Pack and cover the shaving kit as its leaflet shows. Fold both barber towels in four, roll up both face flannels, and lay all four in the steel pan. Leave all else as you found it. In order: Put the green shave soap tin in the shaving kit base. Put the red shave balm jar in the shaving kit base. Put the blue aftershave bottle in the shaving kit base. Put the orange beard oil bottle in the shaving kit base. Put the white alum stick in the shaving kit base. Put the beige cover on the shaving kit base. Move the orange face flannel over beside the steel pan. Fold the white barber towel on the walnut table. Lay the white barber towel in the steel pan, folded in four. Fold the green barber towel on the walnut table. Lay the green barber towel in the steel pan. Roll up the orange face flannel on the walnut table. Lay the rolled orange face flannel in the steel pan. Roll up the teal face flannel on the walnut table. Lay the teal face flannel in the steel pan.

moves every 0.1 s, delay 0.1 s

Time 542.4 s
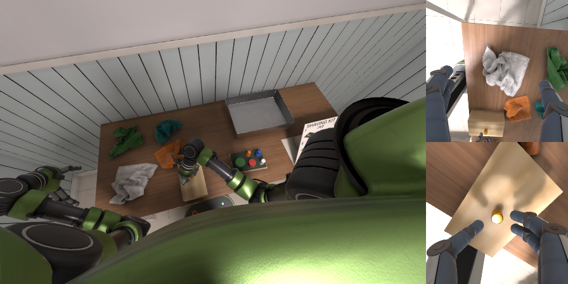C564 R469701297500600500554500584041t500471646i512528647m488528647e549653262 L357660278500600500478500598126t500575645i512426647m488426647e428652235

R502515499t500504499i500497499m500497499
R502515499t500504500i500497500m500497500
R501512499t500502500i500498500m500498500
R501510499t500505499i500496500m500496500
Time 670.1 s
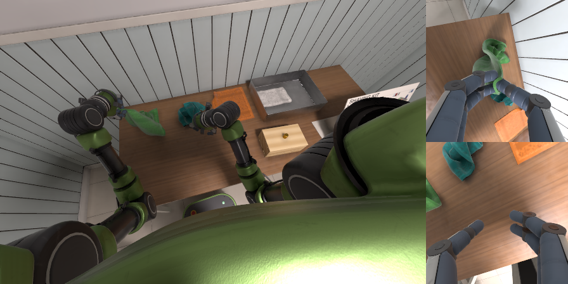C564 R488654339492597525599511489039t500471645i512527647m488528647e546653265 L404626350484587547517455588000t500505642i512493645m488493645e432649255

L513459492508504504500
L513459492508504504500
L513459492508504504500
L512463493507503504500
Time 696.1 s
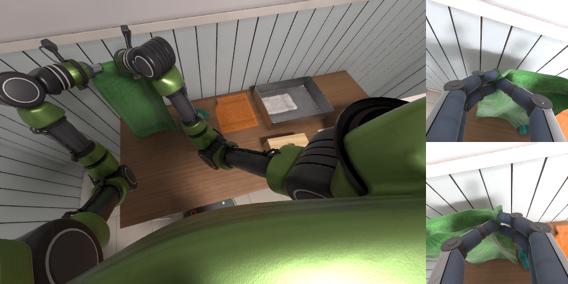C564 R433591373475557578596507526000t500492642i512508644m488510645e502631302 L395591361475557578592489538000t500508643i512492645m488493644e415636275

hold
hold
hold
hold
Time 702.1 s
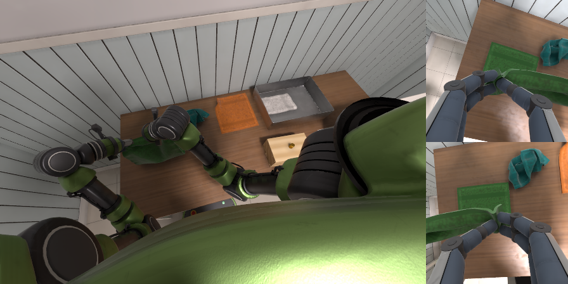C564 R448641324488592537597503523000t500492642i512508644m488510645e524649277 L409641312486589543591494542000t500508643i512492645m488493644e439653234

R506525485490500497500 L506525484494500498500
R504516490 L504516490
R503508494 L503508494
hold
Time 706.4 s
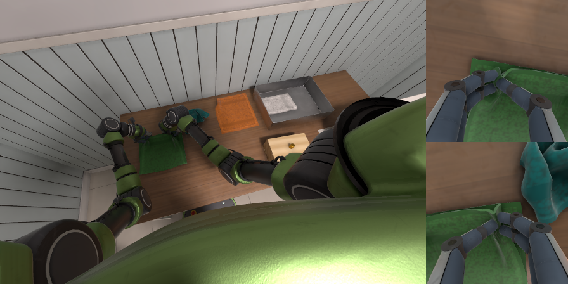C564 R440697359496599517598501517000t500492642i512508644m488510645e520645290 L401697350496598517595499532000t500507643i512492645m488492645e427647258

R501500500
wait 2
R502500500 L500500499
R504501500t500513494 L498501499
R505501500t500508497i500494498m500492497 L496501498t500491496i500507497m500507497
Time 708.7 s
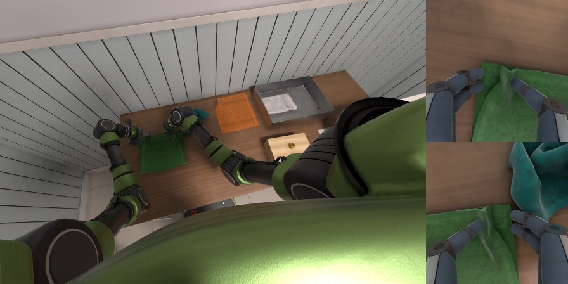C564 R445698360496598517598501517041t500470646i512529647m488529646e523646290 L396698349496598517595498532042t500530646i512471647m488471647e425647259

R501481499t500499500i500501500m500501500 L504477493499501500500t500502500i500498500m500498500
R497475499499499500500 L511473486498502500500
R492473497498498499500t500497500i500503500m500503500 L519472479496504500500t500503500i500497500m500497500
R485474495496497499500t500497500m500503500 L527476470494505499500
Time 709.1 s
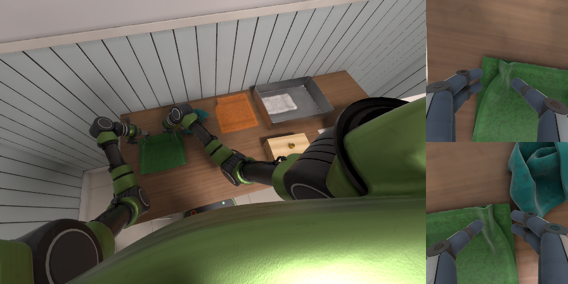C564 R444693360496599517598501518043t500470646i512530647m488529646e523646290 L397691346496599516595499531045t500532646i512470647m488470647e426647258

R478478492494496499500t500496500i500504500m500504500 L533481464493506499500t500503500i500497500m500497500
R472483491493496499500 L537487461492505499500
R469490490493496498500m500503500 L540493460493504499500t500502500i500498500m500498500
R467496489493497498500 L542498460493503499500
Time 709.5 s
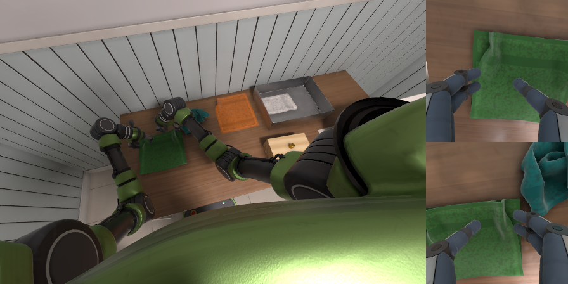C564 R437686358497599511598501522050t500466645i512533647m488533646e517643294 L407686336497600509597500526050t500534646i512467647m488467647e430650252

R466502488493498498500t500498500i500502500m500502500 L543503461494502499500t500502500i500498500m500498500
R467507488494499498500 L543507462495501498500t500501500
R470511489495500499500 L541511464495500498500
R476514491496500499500 L535514470
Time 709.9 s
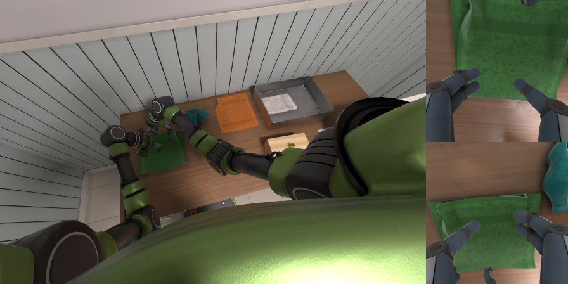C564 R427687355499600503597500524053t500464645i512534647m488535646e509637298 L420687324499600503597501524053t500536646i512466647m488466647e437652242

R483516493 L528517477497500499500
R490513496498500500500 L518515485
R495510498 L511512491
hold
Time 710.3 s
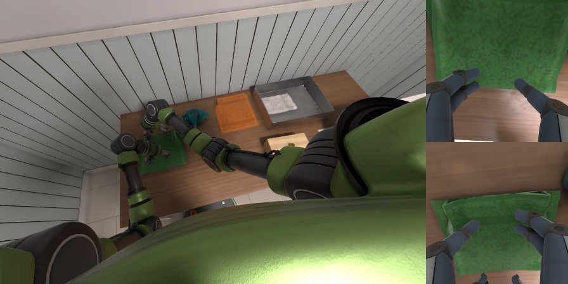C564 R421692353500600500597500524054t500464645i512535647m488535646e504633300 L428692317499600500597500524053t500536646i512465647m488465647e441653233

hold
hold
L502500499
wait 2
R501501499 L501501499
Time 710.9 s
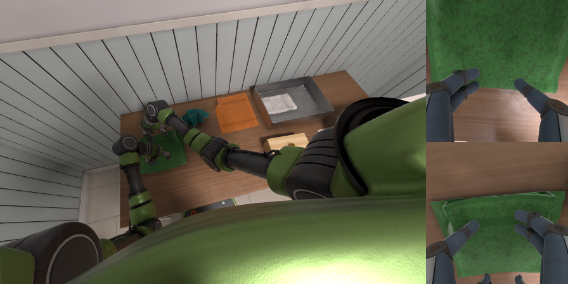C564 R420693353500600500597500524054t500464645i512535647m488535646e503633301 L429693316500600500597500524053t500536646i512465647m488465647e442653232

R501503499 L501503499
R501507499 L500507499
R501511499 L500511499
R501514499 L500514499
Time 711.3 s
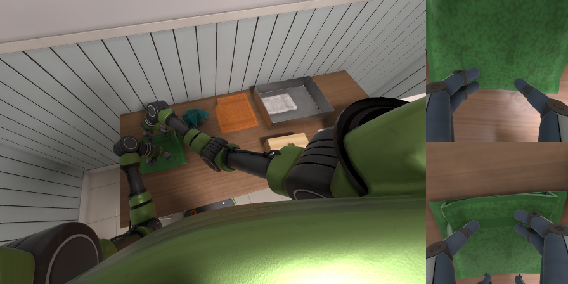C564 R420695353500600500597500524054t500464645i512535647m488535646e503633301 L429695316500600500597500524053t500536646i512465647m488465647e442653232

R502516499 L500516499
R502517500 L500517499
R502516500 L500516499
R502512500 L500513499
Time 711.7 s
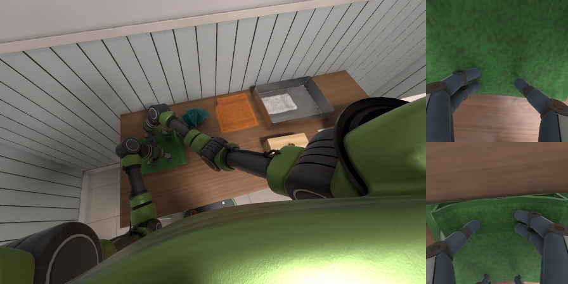C564 R421701353500600499597500524054t500464645i512535647m488535646e503632301 L429700316500600500597500524053t500536646i512465647m488465647e442653231

R501508500 L501509499
hold
R501503499
hold
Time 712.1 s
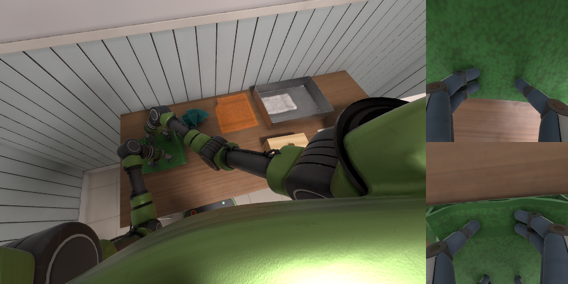C564 R420702353500600500597500524054t500464645i512535647m488535646e502632302 L429702316500600500597500524053t500536646i512465647m488465646e442653231

hold
Rt500504500i500497500m500497500 Lt500496500i500503500m500503500
Rt500513498i500490499m500491499 Lt500489498i500508499m500508499
Rt500521495i500484497m500484497 Lt500482496i500514498m500513498
Rt500520495i500483497m500484497 L500503499t500483496i500514498m500514498
Rm500488498 Li500511498
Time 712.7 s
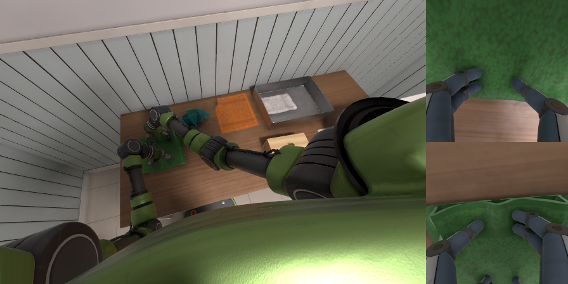C564 R420702353500600500597500524030t500478643i512526645m488526645e502632302 L429702316500600500597500524034t500524643i512473645m488472645e442653231

Rt500503500i500494500m500494500 Lt500496500i500506500m500506500
Rt500499502i500498501m500498501 Lt500501501i500502500
Rt500493503i500504502m500504502 Lt500506502i500497501m500498501
Rt500488503i500509502m500509502 Lt500511503i500493502m500494502
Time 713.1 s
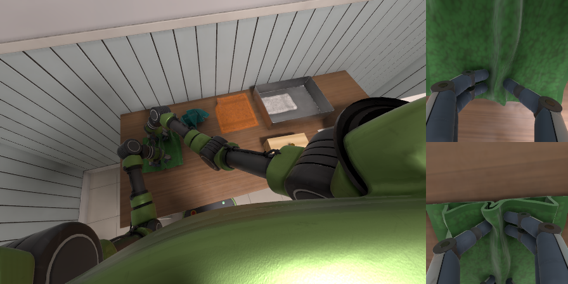C564 R421703353500600500597500524018t500484642i512519645m488519644e502632302 L428702316499600500597500524022t500518642i512479645m488479645e442653231

Rt500487503i500510502m500510502 Lt500512503i500492502m500492502
Rt500488502i500511502m500511502 Lt500511503i500491502m500492502
Rt500490502i500509502m500509502 Lt500509502i500492502m500492502
Ri500508501m500508501 Lt500508501i500493501m500493501
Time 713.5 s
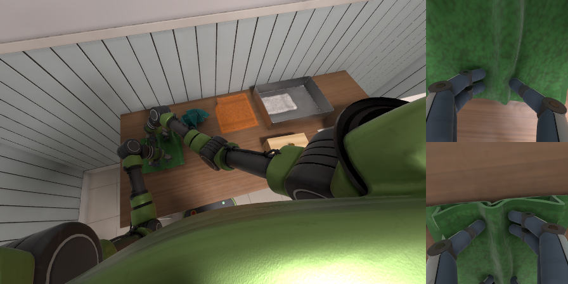C564 R420702353500600500597500524040t500470645i512527646m488528646e502632302 L429702316500600500597500524039t500529645i512473646m488473646e442653231

Rt500495501i500507501m500506501 Lt500506501i500494501m500493501
Rt500504499i500498500m500498500 Lt500497500i500501500m500501500
Rt500514496i500489498m500490498 Lt500487497i500509498m500509498
Rt500522493i500483496m500483496 Lt500479494i500515497m500515497
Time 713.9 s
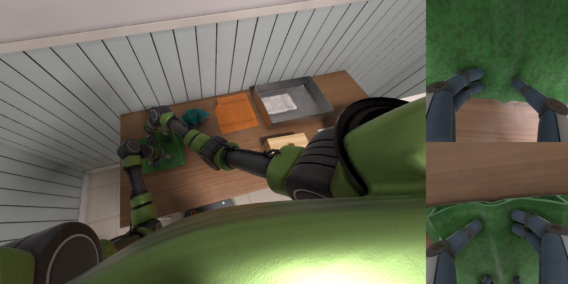C564 R420702353500600500597500524044t500469645i512530647m488530646e502632302 L429702316500600500597500524043t500531646i512471646m488471646e442653231

Rt500521493i500482495m500483496 Lt500478493i500517496m500517496
Rt500515495i500486496m500487497 Lt500484495i500514497m500514497
Rt500504500i500494500m500494500 Lt500494499i500507499m500507499
Rt500501502i500497501m500497501 Lt500499501i500502500m500503500
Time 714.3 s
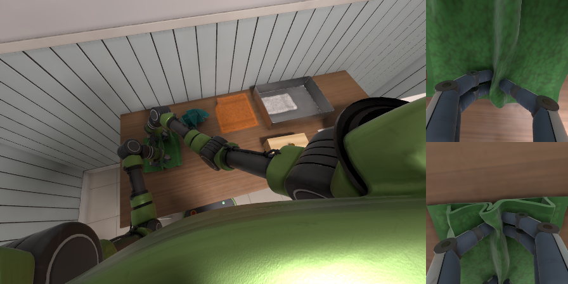C564 R421703353500600500597500524010t500488640i512514643m488515643e502632301 L429703316500600500597500524008t500511640i512486643m488486643e442653231

Rt500496503i500502502m500502502 Lt500505503i500497502m500497502
Rt500491504i500507502m500507502 Lt500511504i500492503m500492503
Rt500489503i500509502m500508502 Lt500512504i500490503m500491503
Rt500490503i500509502m500508502 L501502499t500512504i500490503m500490503
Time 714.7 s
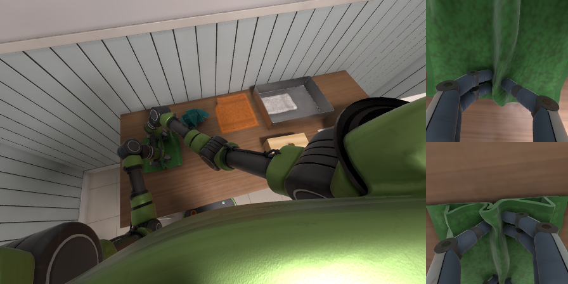C564 R420702353500600500597500524018t500482644i512517645m488517645e502632302 L429702316500600500597500524016t500517643i512484645m488484645e442653231

Rt500492502i500508502m500508502 Lt500510503i500491502m500491502
Rt500494502i500507502 Lt500509502i500492502m500491502
Rt500495501m500506501 Lt500508502i500493502
Rt500503499i500499500m500499500 Lt500497499i500502500m500501500
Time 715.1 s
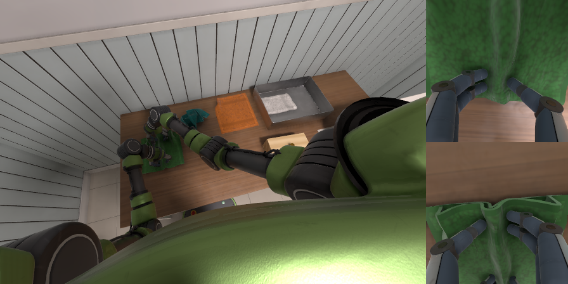C564 R420702353500600500597500524032t500474646i512523646m488523646e502632302 L429702317500600500597500524031t500525645i512477646m488477646e441653232

Rt500513496i500491498m500491498 Lt500487496i500509498m500509498
Rt500521492i500485495m500484495 Lt500479493i500515496m500515496
Rt500520492i500484495m500484495 Lt500479492i500516495m500516495
R501502499t500515494i500487496m500487496 Lt500485494i500513496m500513496
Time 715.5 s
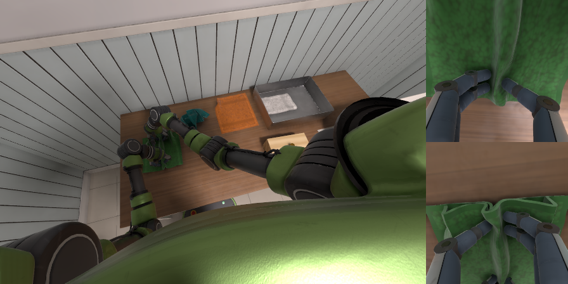C564 R420703353500600500597500524011t500487641i512515644m488515644e502632302 L429702316500600500597500524011t500512642i512485644m488485644e442653231

Rt500508498i500492498m500492498 Lt500493498i500508498m500507498
Rt500510497i500491498m500490498 Lt500495499i500506499m500506499
Rt500511496i500490497 Lt500496500m500504500
Ri500489497m500489497 Lt500490496i500509497m500509497
Rt500512495i500489496m500488496 Lt500489495i500510496m500510496
Lt500488495i500511496m500511496
Rt500513495i500489496 Lt500488495i500511496
